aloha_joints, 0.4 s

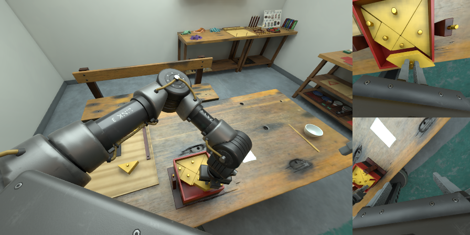R joints -25 132 20 114 -63 29 138, 433 -461 1209, 0 0 -100, 0 -100 0, 110. L joints 88 -17 -112 104 -70 -7 39, 326 -71 950, 0 0 -100, 15 -99 0, 13. Torso joints 856. Base. Head 16 48. Camera 126 21 1551, 64 18 -74, 27 -96 0
[1.537, -0.293, -1.947, 1.818, -1.227, -0.120, 0.677, 0.12, -0.444, 2.301, 0.346, 1.984, -1.094, 0.502, 2.401, 1.00, 0.856, 0.000, 0.000, 0.000, 0.278, 0.837]

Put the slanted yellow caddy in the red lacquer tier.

[1.527, -0.291, -1.956, 1.817, -1.223, -0.131, 0.674, 0.00, -0.444, 2.301, 0.346, 1.984, -1.094, 0.502, 2.401, 1.00, 0.856, 0.000, 0.000, -0.001, 0.278, 0.837]
